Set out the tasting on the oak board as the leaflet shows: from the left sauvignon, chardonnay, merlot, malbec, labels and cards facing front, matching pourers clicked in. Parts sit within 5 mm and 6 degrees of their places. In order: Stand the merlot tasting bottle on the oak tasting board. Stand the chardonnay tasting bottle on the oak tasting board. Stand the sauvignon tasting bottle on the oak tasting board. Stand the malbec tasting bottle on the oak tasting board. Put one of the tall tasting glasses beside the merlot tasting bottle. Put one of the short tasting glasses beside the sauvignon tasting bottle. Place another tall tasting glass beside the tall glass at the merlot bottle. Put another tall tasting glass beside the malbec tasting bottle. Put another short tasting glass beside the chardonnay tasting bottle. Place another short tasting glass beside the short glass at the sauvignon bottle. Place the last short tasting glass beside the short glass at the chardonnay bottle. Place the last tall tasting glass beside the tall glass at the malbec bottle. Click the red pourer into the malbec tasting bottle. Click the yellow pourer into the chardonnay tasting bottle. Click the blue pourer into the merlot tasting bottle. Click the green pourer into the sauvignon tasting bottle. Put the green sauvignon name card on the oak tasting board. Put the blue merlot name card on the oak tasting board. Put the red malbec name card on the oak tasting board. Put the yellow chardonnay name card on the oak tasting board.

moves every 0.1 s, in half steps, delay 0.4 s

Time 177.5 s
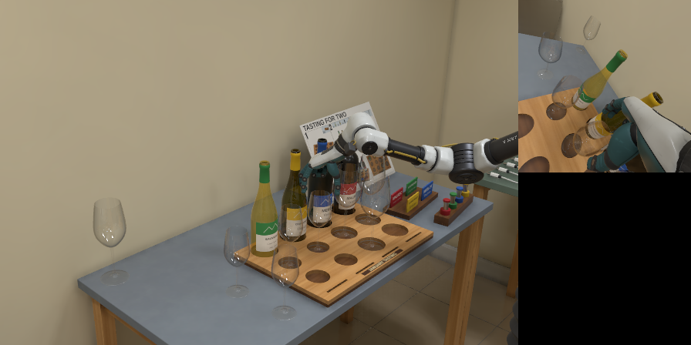C523 R547689674500600501403500524081t515498624i524595626m507595625r490540566l479540559e647665665

R436488405500482500500
R438490405500480500500
R443490412502482502500
R450492422502484502500
R462494438500488502500
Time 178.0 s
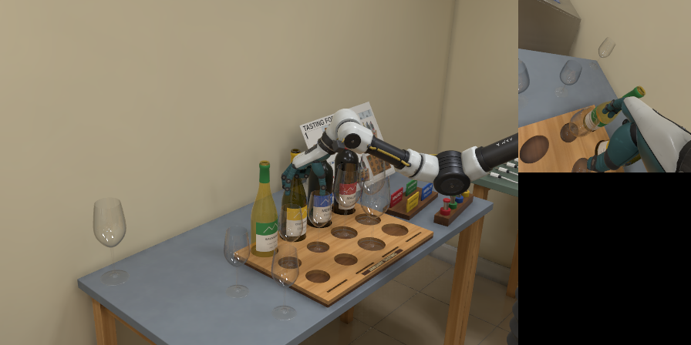C523 R532683654500600500401500511081t515498624i524595626m507595625r490540566l479539560e630664643

R476496459500492502500
R488496479
hold
R502496496
hold
